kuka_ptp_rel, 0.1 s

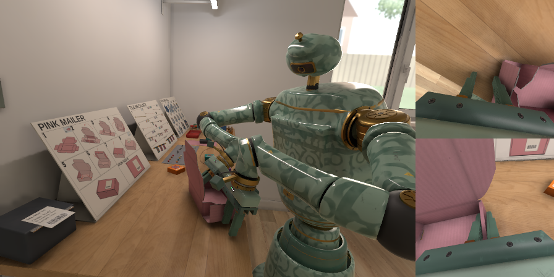R joints 91 29 -106 132 55 -117 146, 497 -84 22, 79 3 -62, 3 -100 -1, 10. L joints 83 47 -76 125 102 -108 111, 467 163 21, 18 -9 -98, 3 -100 9, 37. Torso joints 203. Base. Camera 684 625 377, -29 -93 -24, -96 29 5

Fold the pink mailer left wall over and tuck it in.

R: GRIP(9.9)
L: PTP_REL {A1 -1.95, A2 1.60, A3 2.41, A4 0.34, A5 -0.62, A6 4.18, A7 -3.70}
L: GRIP(38.0)
